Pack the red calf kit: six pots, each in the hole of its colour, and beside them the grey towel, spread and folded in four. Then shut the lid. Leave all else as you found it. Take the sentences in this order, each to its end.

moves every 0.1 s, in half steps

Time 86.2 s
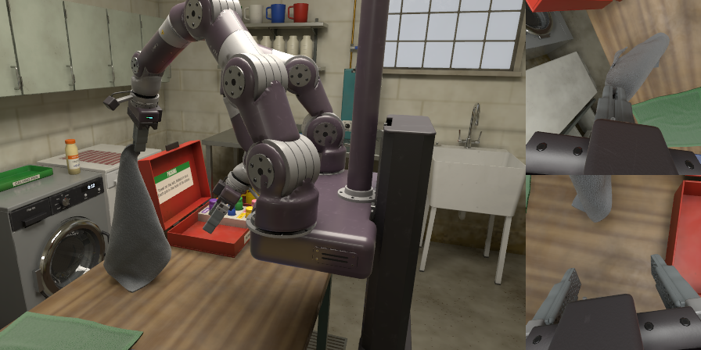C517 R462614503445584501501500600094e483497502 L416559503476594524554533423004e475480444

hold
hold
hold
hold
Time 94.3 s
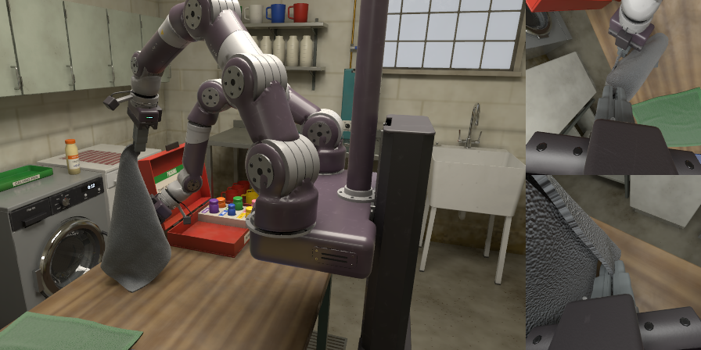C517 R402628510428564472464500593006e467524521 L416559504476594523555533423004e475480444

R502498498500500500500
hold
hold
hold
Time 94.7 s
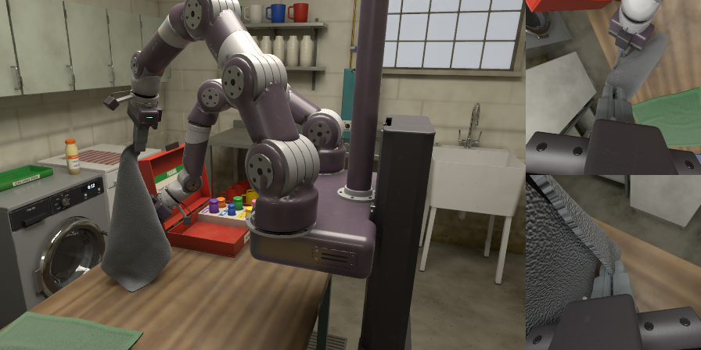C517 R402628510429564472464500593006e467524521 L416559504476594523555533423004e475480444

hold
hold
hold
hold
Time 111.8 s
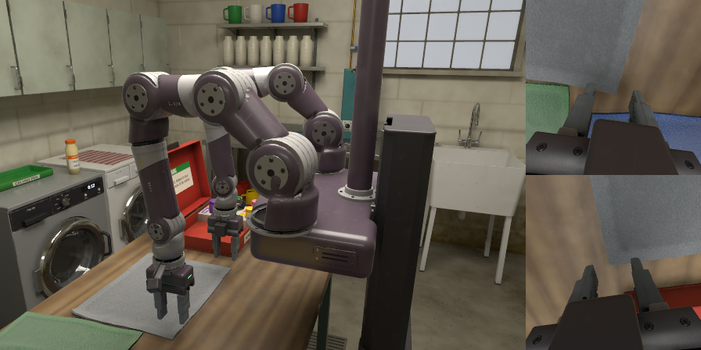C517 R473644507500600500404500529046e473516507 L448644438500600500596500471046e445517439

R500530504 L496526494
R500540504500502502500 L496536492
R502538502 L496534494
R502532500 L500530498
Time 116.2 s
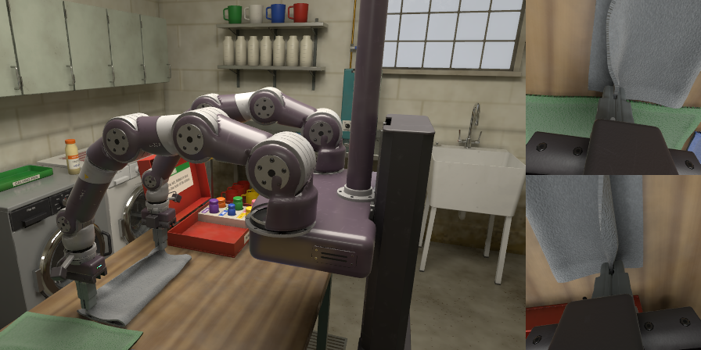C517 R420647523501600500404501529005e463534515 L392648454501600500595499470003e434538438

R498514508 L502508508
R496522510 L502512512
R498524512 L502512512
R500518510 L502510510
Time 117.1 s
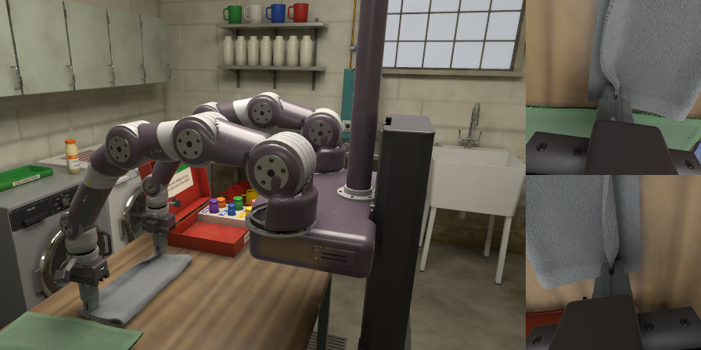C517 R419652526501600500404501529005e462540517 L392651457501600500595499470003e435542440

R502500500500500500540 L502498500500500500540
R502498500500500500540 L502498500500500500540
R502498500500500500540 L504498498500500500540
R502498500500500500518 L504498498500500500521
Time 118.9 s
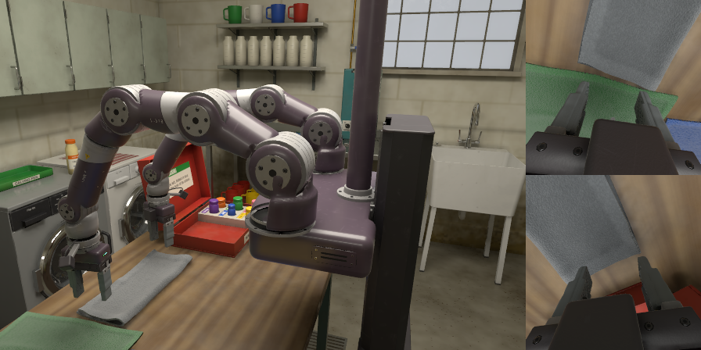C517 R420643525501600499422501562063e464530517 L399636448500600503599500486062e437522434

R508496498500534500500 L538470460502478500500
R508496498500534500500 L536470460504478500500
R508496496500536500500 L536468458504480500500
R508496496500536500500 L536468460502480500500
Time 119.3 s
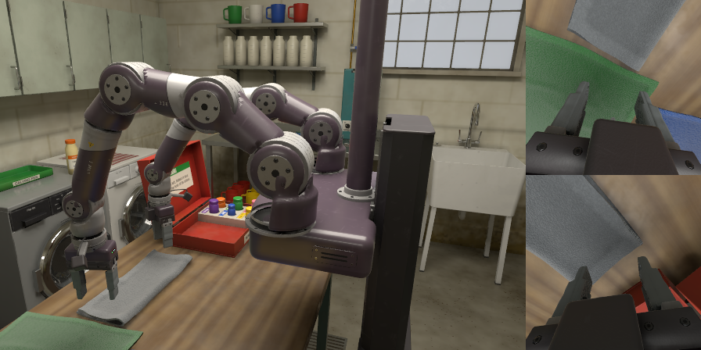C517 R421643524501600499441501581063e464529516 L407629439499600506600501502062e440511427

R508496496500534500500 L536470460502480500500
R508498496500534500500 L538470460504480500500
R508498496502534500500 L538470460504480500500
R510498498502534500500 L536470460502480500500
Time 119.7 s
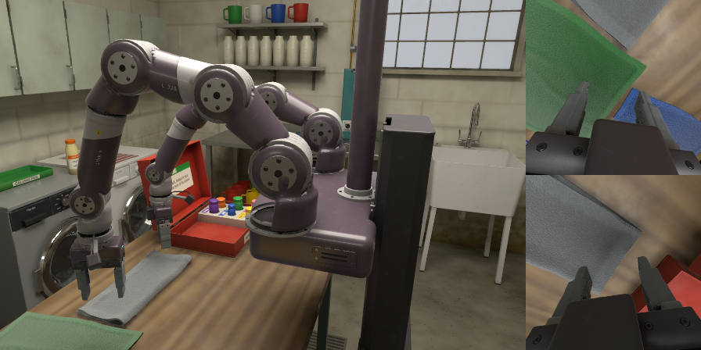C517 R422642523501600500465500594063e464528516 L414623430497600508598502518062e445502420

R510498498500534500500 L536470460502480498500
R510498496500536502500 L536468458504480500500
R508496496500536502500 L538468458504480500500
R508496496500534500500 L536470460502480500500
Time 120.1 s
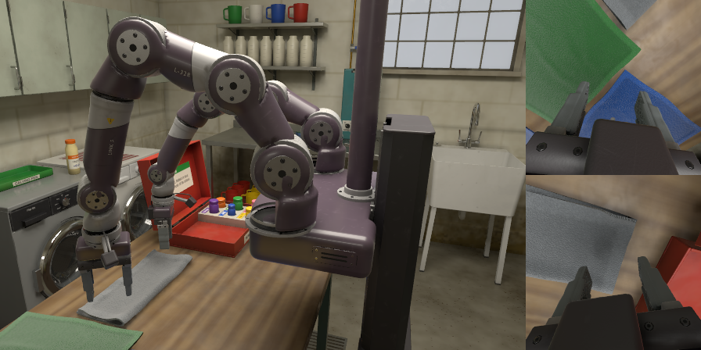C517 R424642523500600500489500599063e465527515 L421617421495599510595501532062e452495413

R508498498500534500500 L534472462502480500500
R510498498500534500500 L532474464502482500500
R510498496500534500500 L528478470502484500500
R508498496500536500500 L522482478502488500500
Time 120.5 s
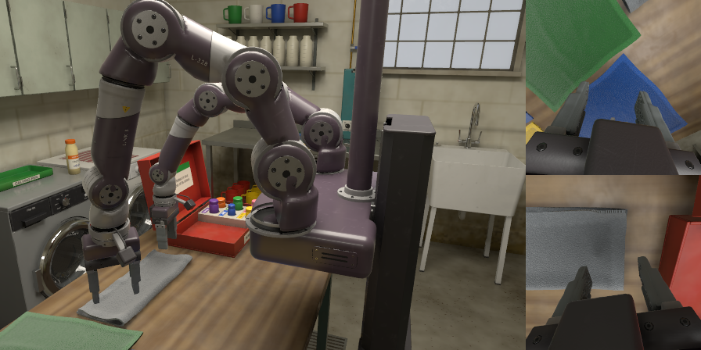C517 R426642522501600500519500598063e465526515 L429611412493599512588501547062e459489407

R508498498500534502500 L516486484500492498500
R506498498498520502500 L510492490500496498500
R504498500498506500500 L506498498
hold
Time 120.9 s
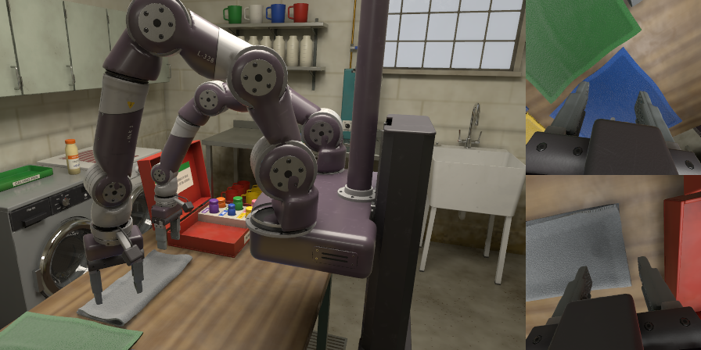C517 R427642521500600500535500594063e466525515 L430609410493599512587500550062e461488406

hold
hold
hold
R502496500 L504498500
hold
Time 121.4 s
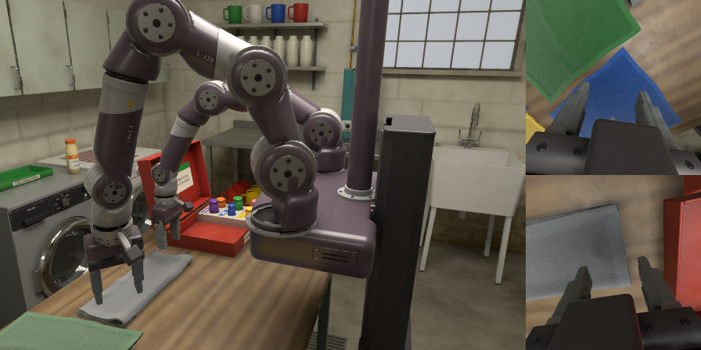C517 R427642521500600500535500594063e466525515 L431609410493599512587500550062e461488406

hold
hold
R500520502502498500500
R496540504502496500500
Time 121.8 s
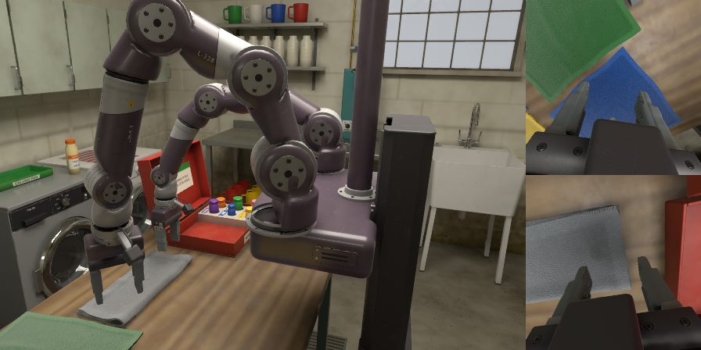C517 R426643521500600500534500594063e465527515 L431609410493599512587500550062e461488406

R496540504500496502500
R498532504500496502500
R500528502
R502526500
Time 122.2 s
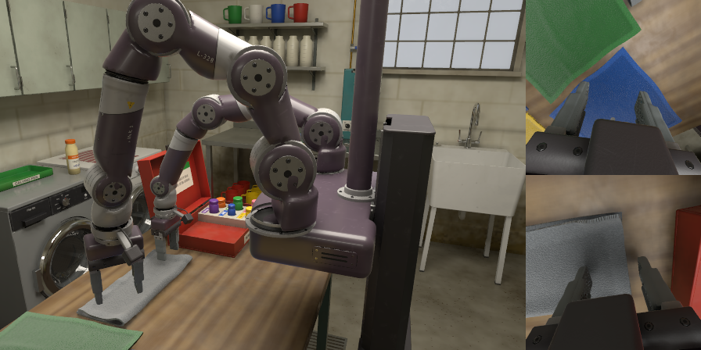C517 R425653522500600500532500595063e464535515 L431609410493599512587500550062e461488406

R502526500 L504498500
R502524500
R502514500
hold
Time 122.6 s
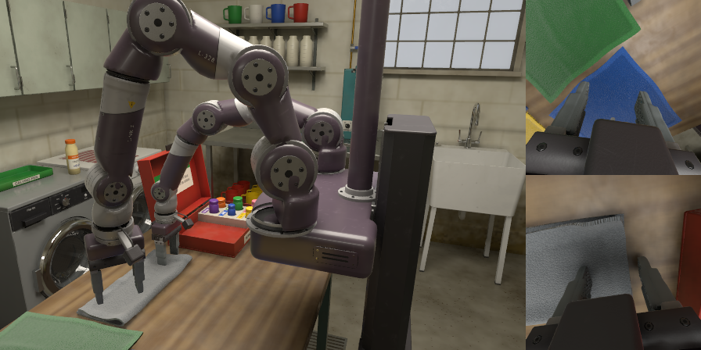C517 R425656522499600500532500595062e463539516 L431609410493599512587500550062e461488406

hold
hold
R504506502502500500460
R504506502502500500460
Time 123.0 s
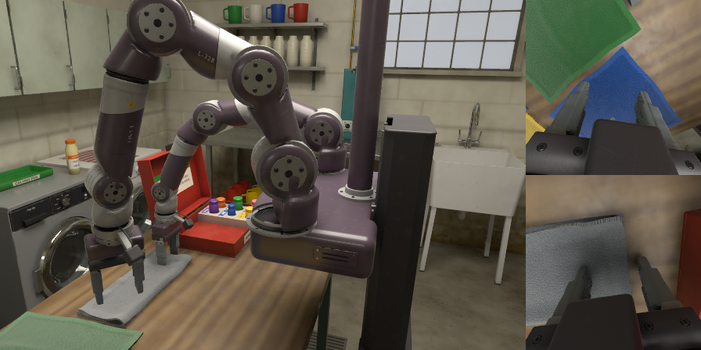C517 R425656522499600500531501595063e463539516 L431609410493599512587500550062e460488406

R504506500502500498460
hold
hold
hold
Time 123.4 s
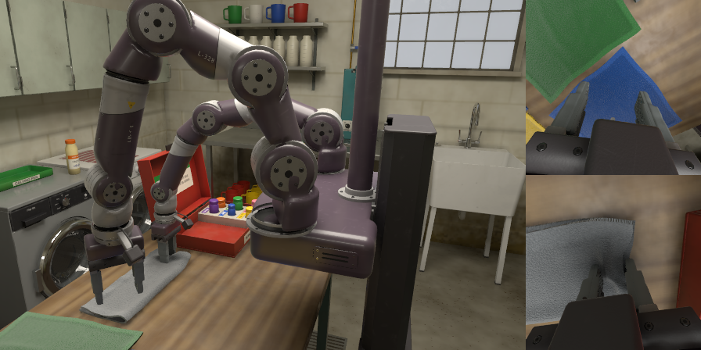C517 R425656522499600500531500595024e463539516 L431609410493599512587500550062e461488406

R506506502502500500490
R506506504502500500490
R506506504502500498490
R506506502500500498492
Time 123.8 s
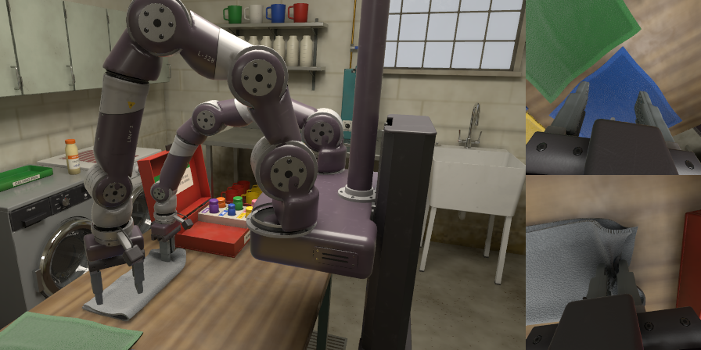C517 R425656522499600500531500595008e463539515 L431609410493599512587500550062e461488406

R506506502500500498493
hold
hold
hold
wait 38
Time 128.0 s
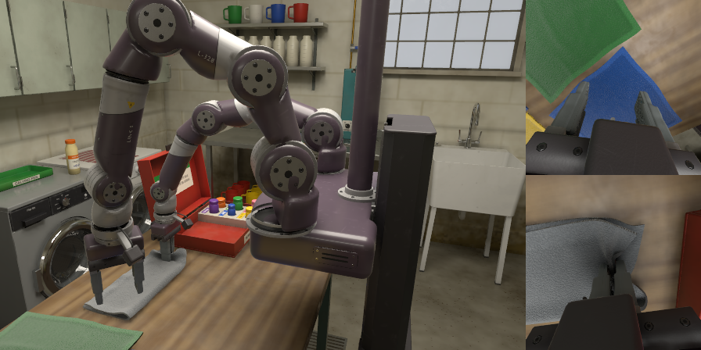C517 R425656522500600500531500595009e463539515 L431609410493599512587500550062e461488406

R506506502500500500540
R506506502500500500540
R506506502500502500540
R504506500502502500517
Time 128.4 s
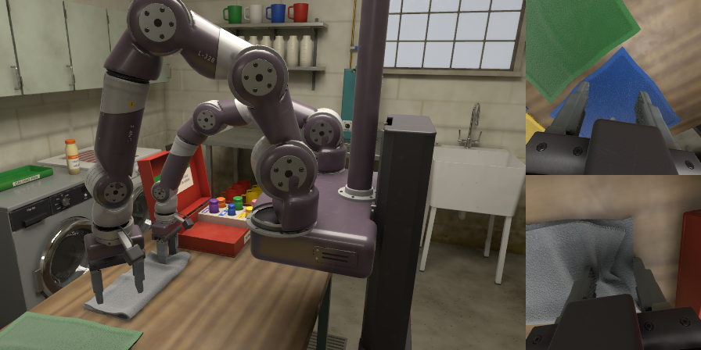C517 R425656522499600500532500595064e463539516 L431609410493599512587500550062e461488406

R504506500502500498500
hold
hold
hold
R504506498492500502500
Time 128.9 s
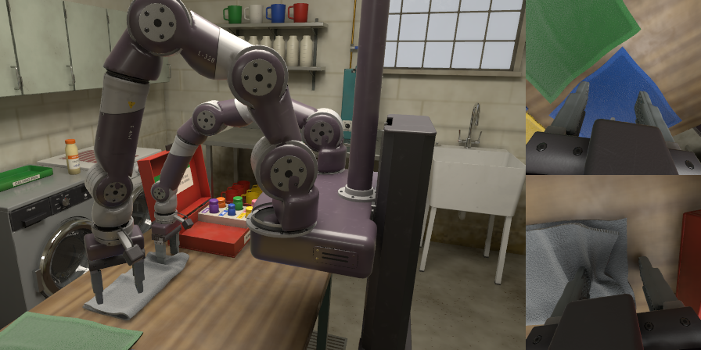C517 R425656522500600500532500595065e463539516 L431609410493599512587500550062e461488406

R504506498482500506500
R504506500482500506500
R504504500484500506500
hold
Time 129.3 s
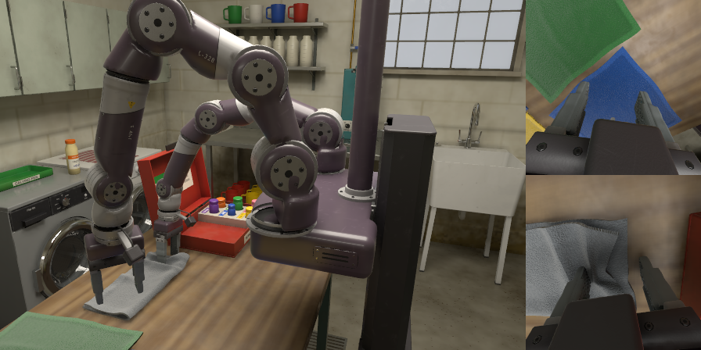C517 R425656522495599487532513594066e465539521 L431609410493599512587500550062e461488406

hold
hold
R504508498496500500460
R504508500496500502460
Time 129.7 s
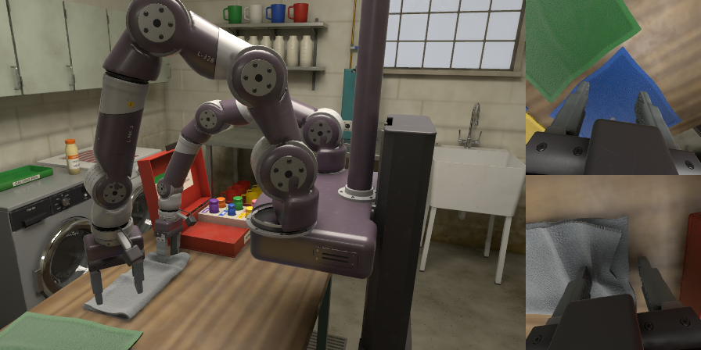C517 R426656522496599487532514594048e465539521 L431609410493599512587500550062e460488406

R502506498496500502460
R502504498498500502490 L502498500
R502504500500500500493
R502504500500500500492
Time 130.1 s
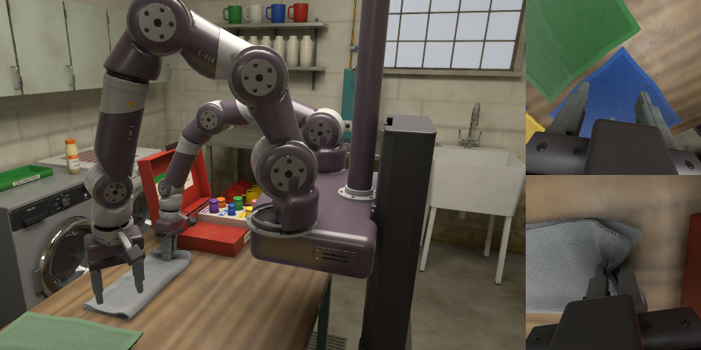C517 R425656522495599485532515594017e465540522 L431609410493599512587500550062e461488406

R502504500500500500492
R504506500500500500493
R504506500500500500493
R504504500502500500494
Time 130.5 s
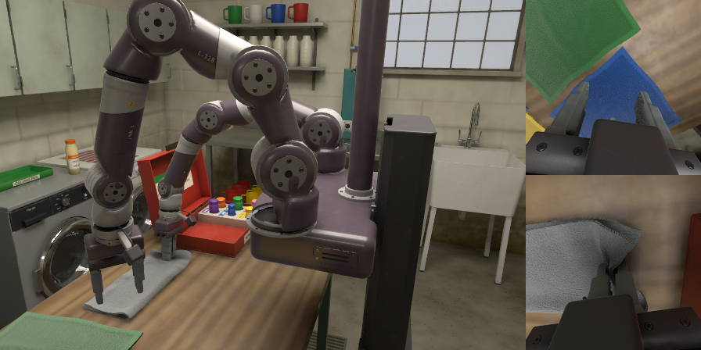C517 R425656522495599485532516594012e465540522 L431609410493599512587500550062e461488406

R504506500
hold
hold
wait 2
R502478492
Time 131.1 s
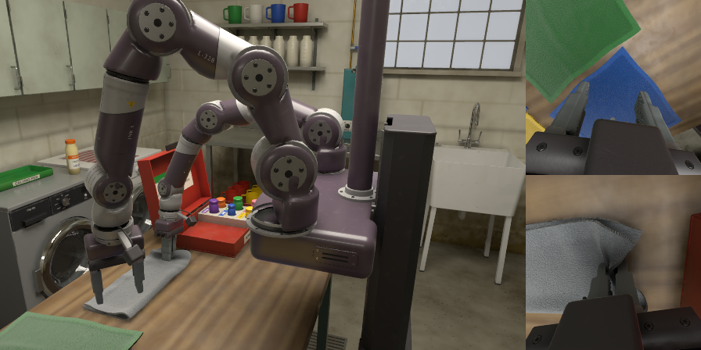C517 R425656522495599486531515594012e465540521 L431609410493599512587500550062e461488406

R500450482504500500500
R494428470504500498495
R492416458504498498495
R488418446506498498495
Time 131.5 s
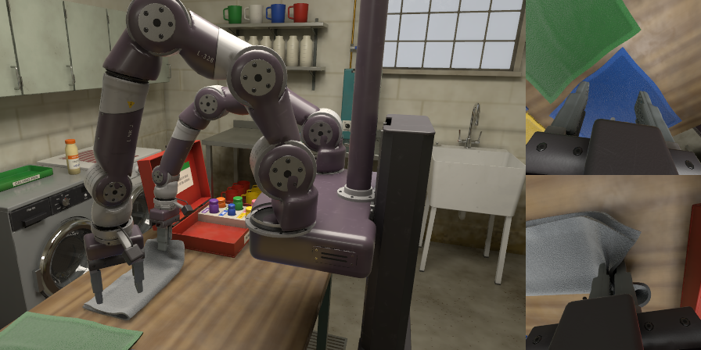C517 R423642516495599488531513594010e466526516 L431609410493599512587500550062e461487406

R484426438506500496500
R477438430504500496500
R473450422504500498500
R473470414504500498500
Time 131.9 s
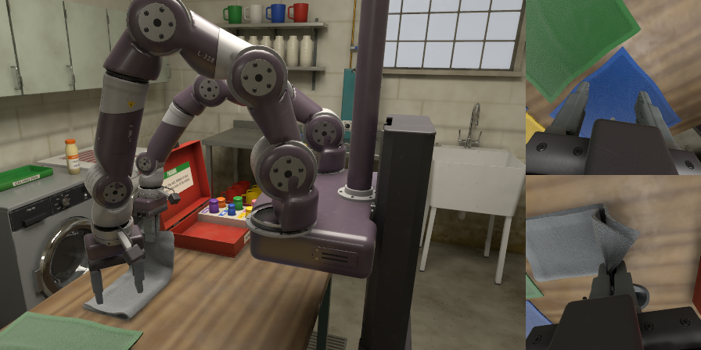C517 R418629500497600493532508594010e466518504 L431609410493599512587500550062e461488406

R473488410504500498500
R471510412506498498500
R473530418506498500500
R475550426504500500500
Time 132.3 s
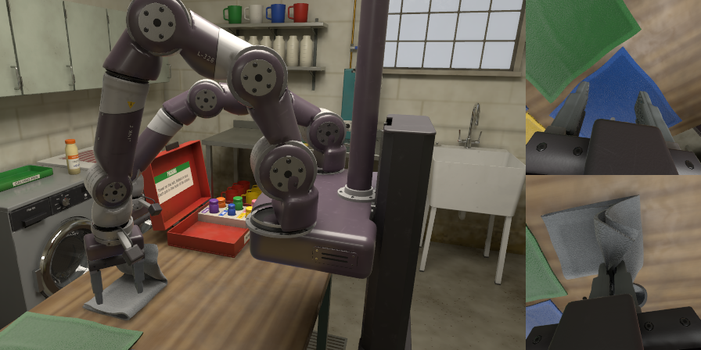C517 R412631481499600497531503595010e464525491 L431609410493599512587500550062e461487406

R480560438504500500500
R486558456
R492544472502500502500
R498526488
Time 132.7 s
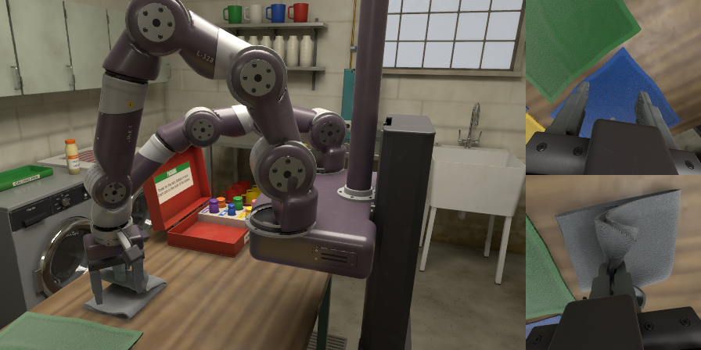C517 R409642471500600499532500595010e462541483 L431609410493599512587500550062e461487406

hold
hold
hold
hold
hold
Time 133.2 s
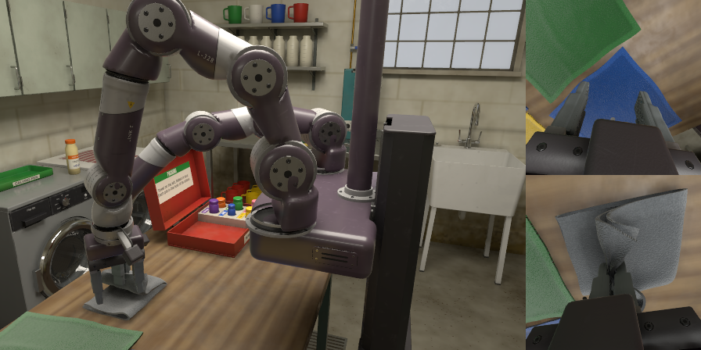C517 R408644470500600500532501595010e462542483 L431609410493599512587500550062e461487406

R496506480504500504500
R490516462506500508500
R492524466
R496528476
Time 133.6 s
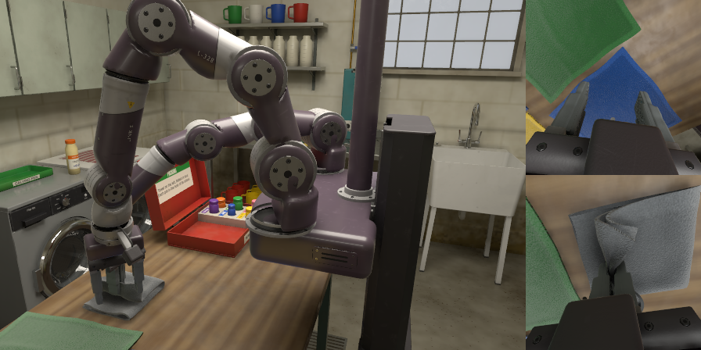C517 R407647464496600502532499595010e463548479 L431609410493599512587500550062e461487406

R500518490500498502500
hold
R504500502
hold
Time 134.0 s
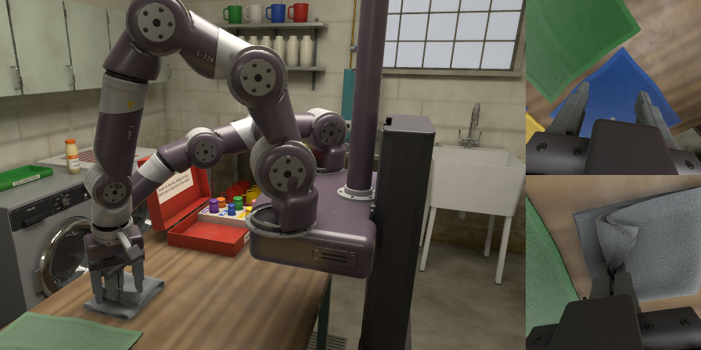C517 R406650462496600502531499595010e463552478 L431609410493599512587500550062e461487406

hold
R502496502500500500540
R502498502500500500540
R504498502500500500540
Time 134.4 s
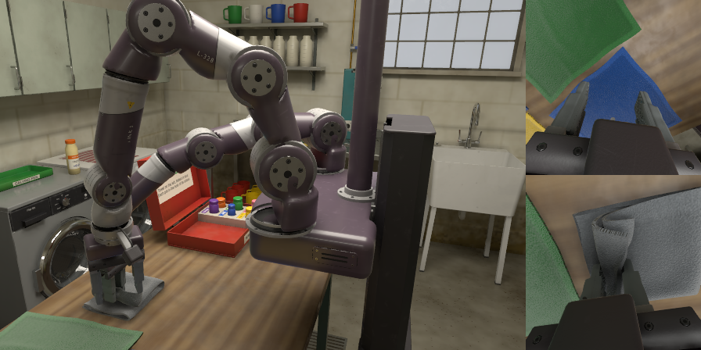C517 R406650462496600502531499595041e463552478 L431609410493599512587500550062e461487406

R504498502500500500529
hold
hold
hold
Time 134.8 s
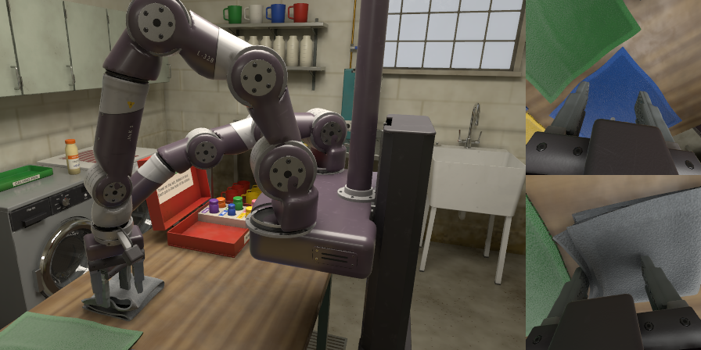C517 R406650462496600502531499595070e463552478 L431609410493599512587500550062e461487406

hold
R504494500
R504470500
R504448504
R512444526
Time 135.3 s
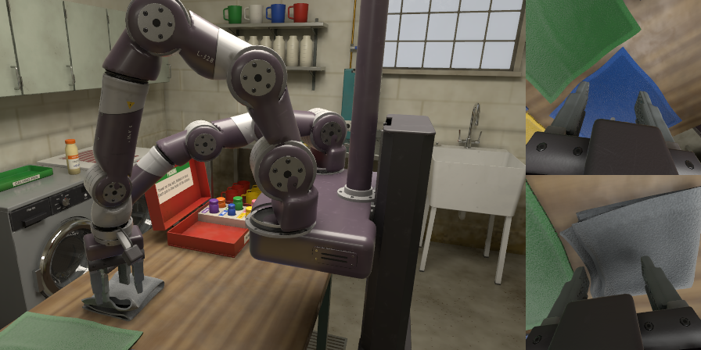C517 R406645462495600502531500595070e463546478 L431609410493599512587500550062e461487406

R522454552498500498500
R529472576498500494500
R531488586498502494500
R527494574498502496500
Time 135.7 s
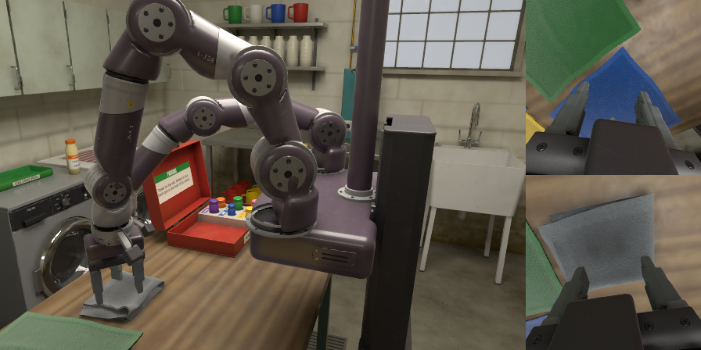C517 R411638477498600500532500595070e463532487 L431609410493599512587500550062e461488406

R522496556500500496500
R514498528
R506498508
hold
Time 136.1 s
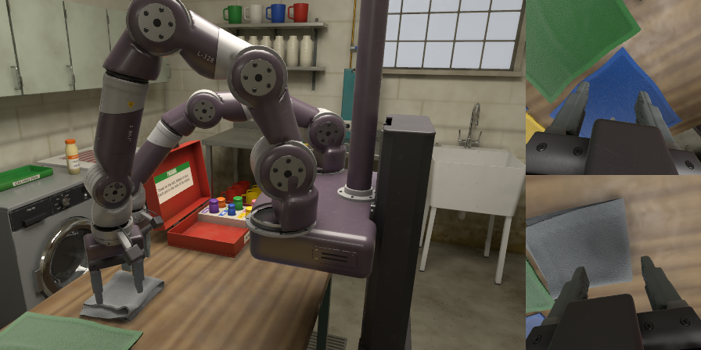C517 R414638484500600500532500595070e463530491 L431609410493599512587500550062e461488406

R502498502
hold
hold
hold
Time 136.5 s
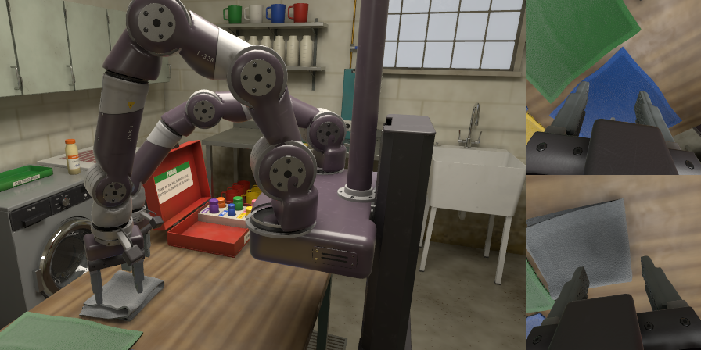C517 R413638484500600500532500595070e463530491 L431609410493599512587500550062e461487406

R504498504
hold
R502498502
hold
hold
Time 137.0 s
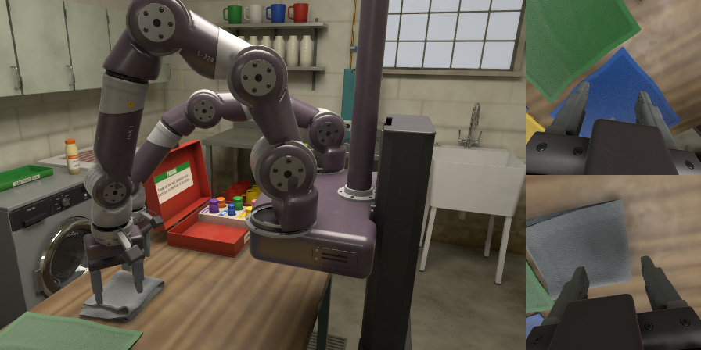C517 R414638484500600500532500595070e463530491 L431609410493599512587500550062e461488406

R502524504490500502496
R504548506482502504500
R504548506486502504500
R502538504492500504500
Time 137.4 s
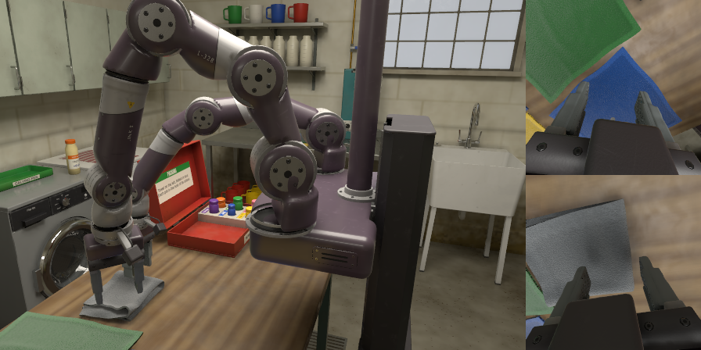C517 R414646485498600492532508594066e462535495 L431609410493599512587500550062e461487406

R502534502494500504500
R502532500
R502530500
R502526500
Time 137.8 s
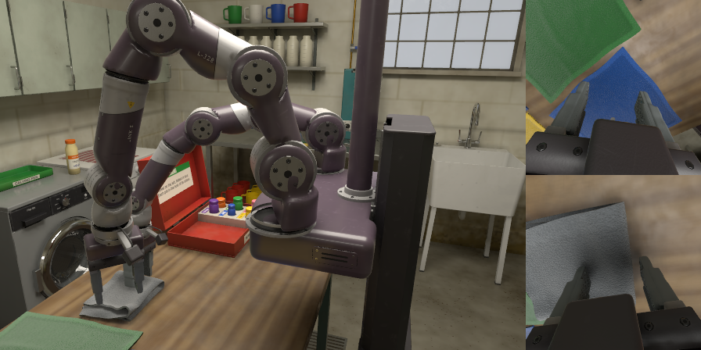C517 R414653485497599490532511594066e461542496 L431609410493599512587500550062e461487406

R502514502
R504504502
hold
hold
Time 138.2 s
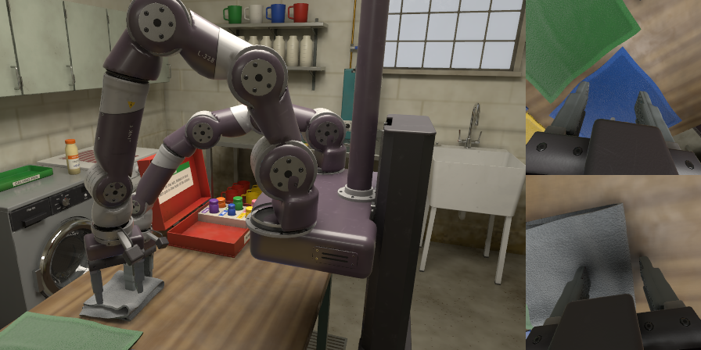C517 R414655485496599489532512594066e461544496 L431609410493599512587500550062e461488406

R502502502502500500460
R502500502502500498460
R504500502500500498460
R506504502500500500490
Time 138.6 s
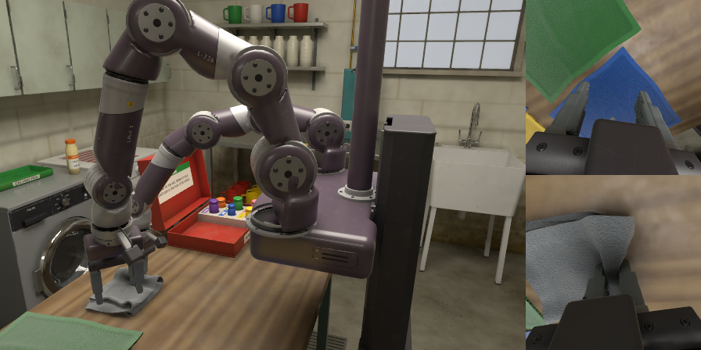C517 R413655485496599489532512594018e461544496 L431609410493599512587500550062e461488406

R506506502502500500491
R506504502502500498490
R506504502502500498490
R506504502500500500490
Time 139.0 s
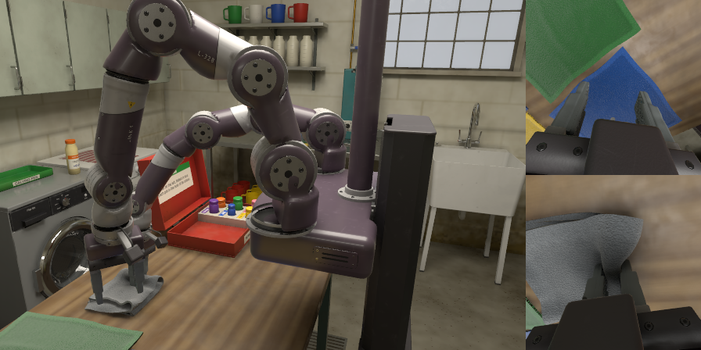C517 R413655485496599490532511594021e461544495 L431609410493599512587500550062e461488406

hold
hold
R506504502502500498491
R506504502502500498491
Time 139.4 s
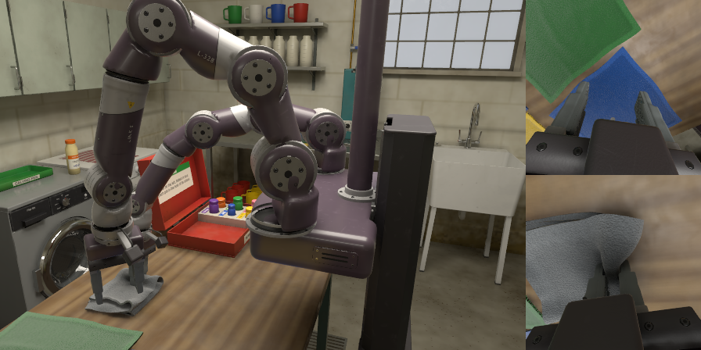C517 R413655485496599489532512594018e461544496 L431609410493599512587500550062e461488406

R506504502502500498491
hold
hold
hold
hold
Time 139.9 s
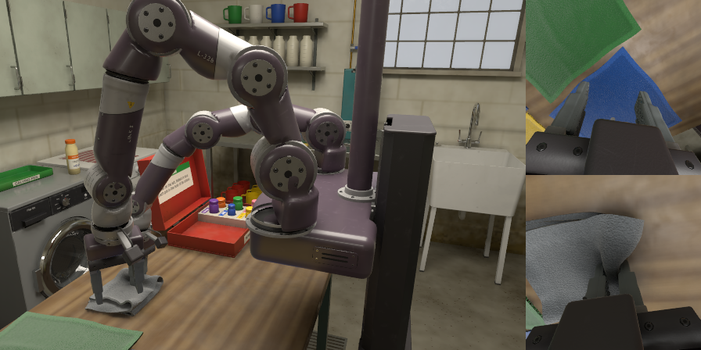C517 R413655485496599490532511594018e461544495 L431609410493599512587500550062e461488406

R504476496504500498500
R504444490510500496500
R502420486514500494492
R498402482514500494492
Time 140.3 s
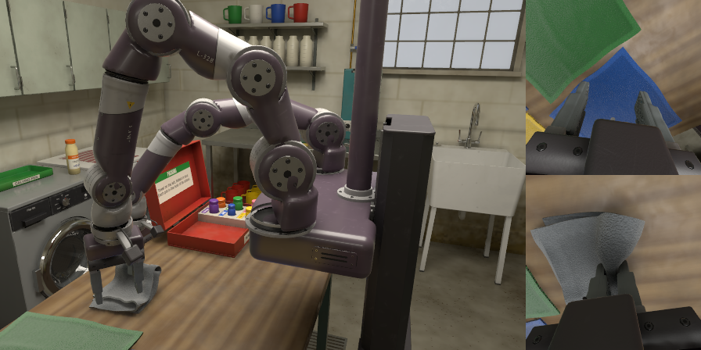C517 R413645483498600495532505594015e462535492 L431609410493599512587500550062e461488406

R500390484510500496493
R508392492
R512392504
R520400520
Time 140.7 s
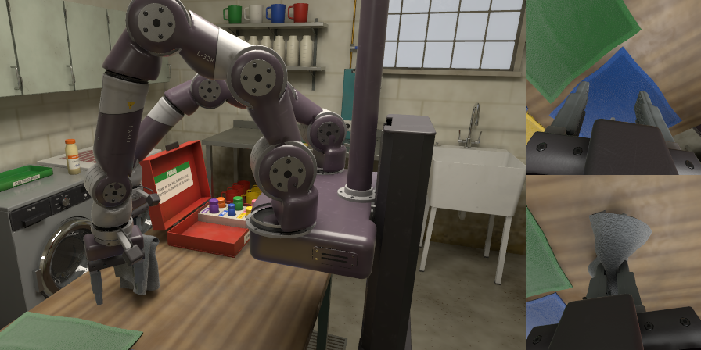C517 R414619481499600500532501595015e466517490 L431609410494599512587500550062e461487406

R534426548
R549456574
R555478590
R555488594502500498500
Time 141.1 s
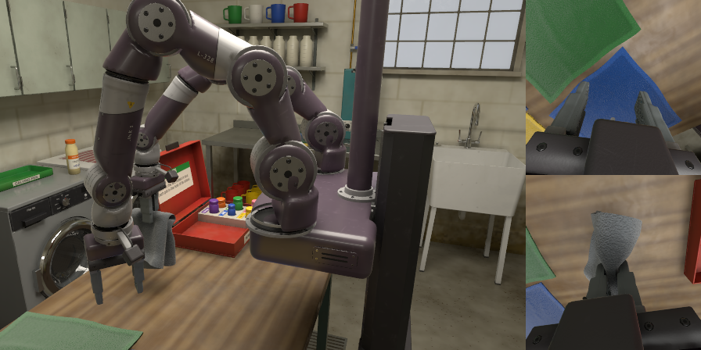C517 R423610497500600499532501595015e473504498 L431609410493599512587500550062e461488406

R557490596
R555492594
R557492594
R559492596
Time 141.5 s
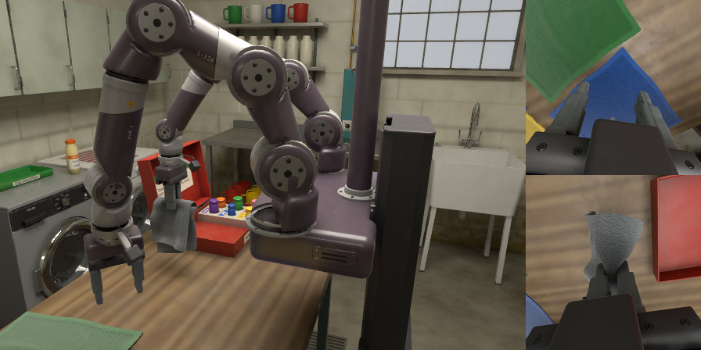C517 R434609518500600499532501595015e479497510 L431609410493599512587500550062e461488406

R557492596
R555492594
R557492596
R557492596
